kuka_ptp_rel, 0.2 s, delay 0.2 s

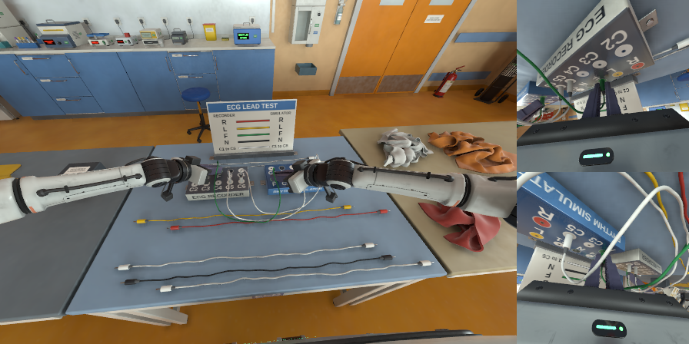R joints 70 49 -94 103 42 -29 39, 581 -104 67, 60 49 -63, -63 78 0, 12. L joints 78 43 -104 92 42 -24 48, 638 121 64, 65 -43 -63, 55 84 0, 11. Torso joints 366. Base. Head -4 46. Camera 147 -6 537, 70 -5 -71, -7 -100 0

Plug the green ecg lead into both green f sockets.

R: PTP_REL {A1 -0.06, A2 0.69, A3 1.15, A4 1.61, A5 -1.25, A6 -1.03, A7 1.06}
R: GRIP(0.1)
L: PTP_REL {A1 0.43, A2 0.90, A3 0.66, A4 1.45, A5 -0.58, A6 -0.44, A7 0.31}
L: GRIP(0.5)
SET_torso({t1 1.2})
